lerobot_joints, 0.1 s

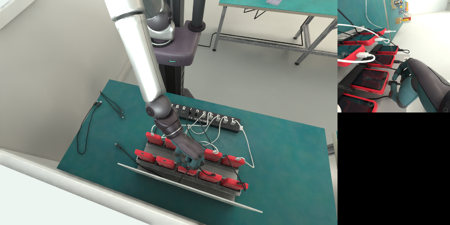R joints -1 42 23 103 -59 -22 -30, 605 272 204, 71 9 -70, -6 100 7, 2, tips 15 34 107, 19 55 110, 7 45 62, -10 44 56, -22 41 51. Torso joints 743. Base. Camera 678 256 754, -42 -18 -89, -28 96 -6
{"j1.pos": -0.9, "j2.pos": 41.8, "j3.pos": 22.8, "j4.pos": 102.9, "j5.pos": -59.2, "j6.pos": -22.2, "j7.pos": -30.4, "grip.pos": 2, "thumb_x.pos": 14.9, "thumb_y.pos": 33.5, "thumb_z.pos": 107.4, "index_x.pos": 18.6, "index_y.pos": 55.5, "index_z.pos": 110.1, "middle_x.pos": 6.6, "middle_y.pos": 45.5, "middle_z.pos": 62.2, "ring_x.pos": -9.8, "ring_y.pos": 43.5, "ring_z.pos": 55.6, "little_x.pos": -21.8, "little_y.pos": 41.5, "little_z.pos": 50.9, "t1.pos": 742.8, "forward.pos": 0.0, "left.pos": 0.0, "turn_left.pos": 0.0}

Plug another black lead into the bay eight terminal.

{"j1.pos": 0.9, "j2.pos": 43.1, "j3.pos": 23.8, "j4.pos": 103.0, "j5.pos": -59.5, "j6.pos": -24.8, "j7.pos": -30.2, "grip.pos": 0, "thumb_x.pos": 20.8, "thumb_y.pos": 52.8, "thumb_z.pos": 97.0, "index_x.pos": 22.7, "index_y.pos": 36.7, "index_z.pos": 96.2, "middle_x.pos": 6.7, "middle_y.pos": 45.5, "middle_z.pos": 62.1, "ring_x.pos": -9.9, "ring_y.pos": 43.7, "ring_z.pos": 55.3, "little_x.pos": -21.4, "little_y.pos": 41.5, "little_z.pos": 50.9, "t1.pos": 742.8, "forward.pos": 0.0, "left.pos": 0.1, "turn_left.pos": 0.0}
